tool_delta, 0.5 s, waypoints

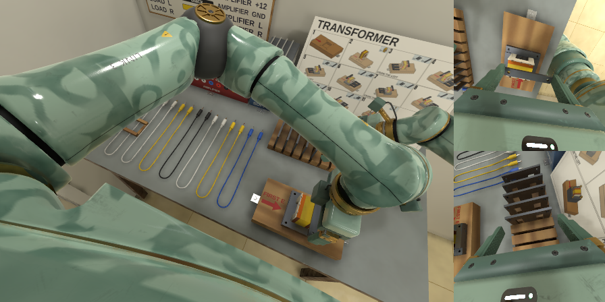R 298 507 330, -64 71 30, 42 0 91, 110. L 194 447 108, -1 100 -1, -41 -1 -91, 95. Base. Head 25 60. Camera 576, 0 86 51, 100 0 0

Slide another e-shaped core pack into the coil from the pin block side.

R500500500 L535482553500501501490 B500500500 E501500
